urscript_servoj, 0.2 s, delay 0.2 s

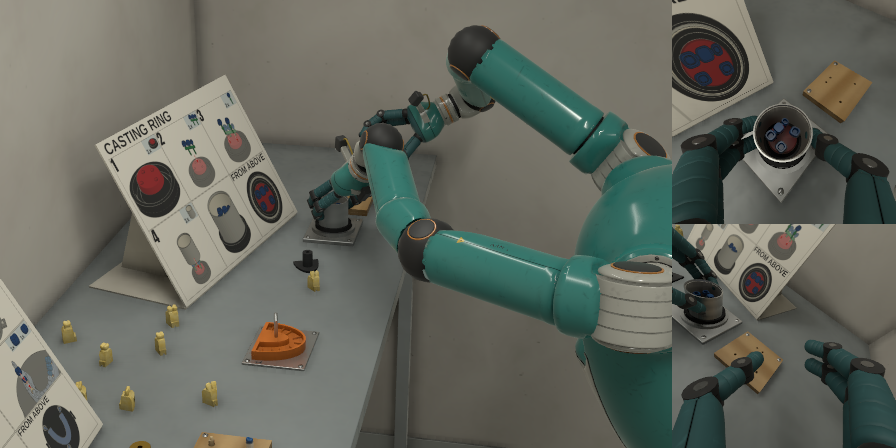R joints 150 40 126 102 115 93 110, 575 -487 959, 84 32 -44, 51 -74 45, 45, tips 0 -31 146, 12 30 146, -12 31 147. L joints 118 1 -53 50 -128 65 -66, 610 -301 905, 46 -49 -74, -74 -67 -1, 48, tips 0 32 145, 12 -33 146, -12 -33 146. Torso joints 346. Base. Camera 193 1479 1706, 21 -89 -42, -97 -23 0
servoj([2.6098, 0.7045, 2.1937, 1.7809, 2.0100, 1.6287, 1.9236]) # right
rq_move(164) # right
set_thumb([0.000, -0.031, 0.146]) # right
set_index([0.012, 0.030, 0.146]) # right
set_middle([-0.012, 0.031, 0.147]) # right
servoj([2.0605, 0.0156, -0.9237, 0.8788, -2.2338, 1.1283, -1.1444]) # left
rq_move(159) # left
set_thumb([0.000, 0.032, 0.145]) # left
set_index([0.012, -0.033, 0.146]) # left
set_middle([-0.012, -0.033, 0.146]) # left
set_torso([0.346])
set_base([0.000, 0.000, 0.0000])

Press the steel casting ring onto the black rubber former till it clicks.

set_index([0.012, 0.031, 0.146]) # right
servoj([2.0610, 0.0172, -0.9229, 0.8812, -2.2255, 1.1400, -1.1454]) # left
rq_move(155) # left
set_thumb([0.000, 0.034, 0.145]) # left
set_index([0.012, -0.035, 0.147]) # left
set_middle([-0.012, -0.035, 0.146]) # left
set_base([0.000, 0.000, 0.0002])
